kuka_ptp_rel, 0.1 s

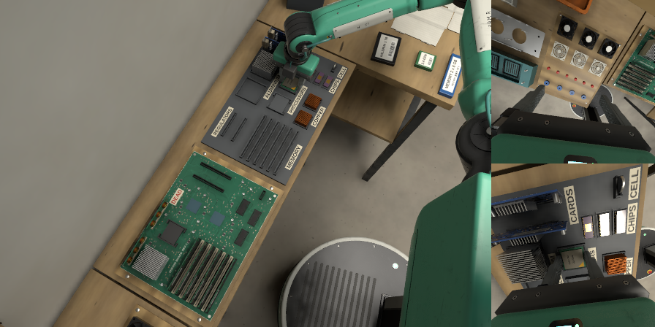R joints 55 85 -78 107 -100 69 -53, 444 -525 2, 0 0 -100, -97 22 0, 44. L joints 92 65 -83 115 95 -98 51, 510 333 225, 0 0 -100, 0 -100 0, 110. Torso joints 635. Base. Camera 399 97 981, 10 -33 -94, -96 -27 0

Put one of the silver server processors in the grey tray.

R: PTP_REL {A1 -0.01, A2 -0.01, A3 -0.02, A4 0.07, A5 -0.17, A6 -0.03, A7 0.13}
R: GRIP(58.9)
